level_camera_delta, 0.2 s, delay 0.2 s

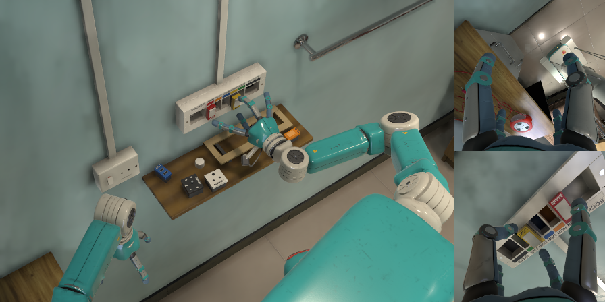R 99 1233 1017, -59 0 81, -1 -100 0, 52, tips 0 -33 123, 83 0 119, 0 33 123, -82 0 119. L -171 1321 627, 0 100 0, 68 0 73, 126, tips 0 73 123, 73 0 123, 0 -73 123, -73 0 123. Base. Camera 1431, 4 81 58, 100 -5 0

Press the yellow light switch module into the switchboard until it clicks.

R500527500499501501503t500499500i513500490m500502500r486500490 L500500500
